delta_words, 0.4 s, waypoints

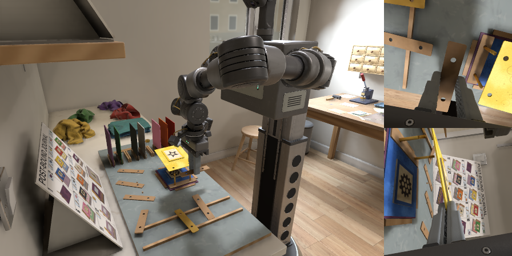R -67 444 935, -45 8 -89, 7 -99 -12, 1. L 3 440 741, 0 100 0, -47 0 88, 23. Base. Camera 1371, 0 36 93, 100 1 0

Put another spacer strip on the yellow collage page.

R right 1 down 3 near 2 tipaway 0 close 1 L right 0 close 23 B500500500
